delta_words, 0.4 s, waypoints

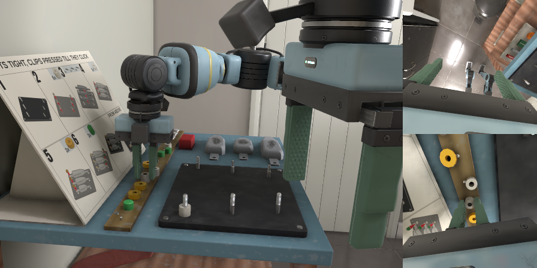R -110 275 710, 0 100 0, 100 0 -9, 19. L 106 121 277, 0 100 0, -16 0 99, 110. Base. Camera 303, 1 25 97, 100 -3 0

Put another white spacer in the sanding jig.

R right 22 up 52 near 19 close 19 L right 0
